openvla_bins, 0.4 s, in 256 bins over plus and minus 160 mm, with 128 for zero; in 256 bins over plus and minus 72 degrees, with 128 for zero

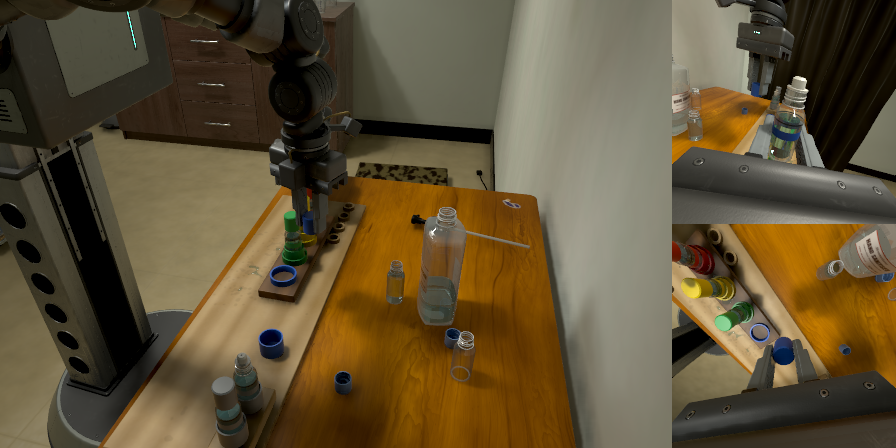R -39 -5 779, 2 84 55, 80 32 -51, 25. L -85 -85 915, -14 55 -83, -99 -7 12, 29. Base. Camera 590, -2 -84 -55

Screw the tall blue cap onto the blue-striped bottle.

120 75 130 128 74 93 23 128 128 128 128 128 128 45 128 128 128
